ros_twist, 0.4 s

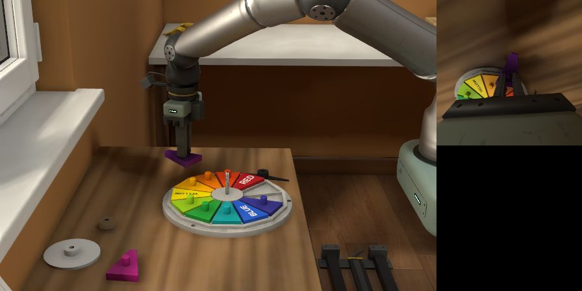R 608 -74 81, 0 0 -100, -31 -95 0, 13. Base. Camera 500 1226 603, 2 -93 -37, -100 -3 0

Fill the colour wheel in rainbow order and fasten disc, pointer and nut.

twist: {linear: {x: -0.229, y: 0.139, z: 0.013}, angular: {x: -0.01, y: 0.00, z: 0.79}}
gripper: {position: 0.000}
cmd_vel: {linear: {x: 0.000, y: 0.000}, angular: {z: 0.000}}
